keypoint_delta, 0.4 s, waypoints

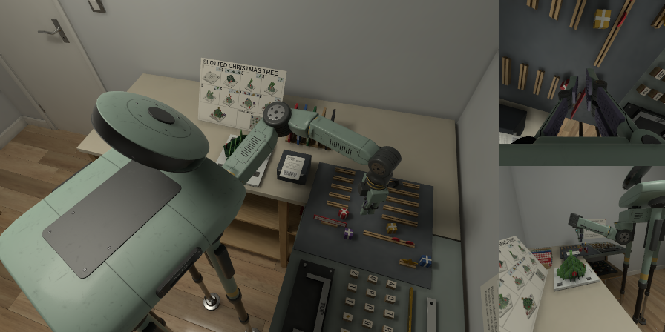R 318 980 587, -1 100 0, 5 0 -100, 12. Base. Camera 1097, -7 77 63, 100 9 0

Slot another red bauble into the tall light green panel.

R599550427513501499490501502 B500500500
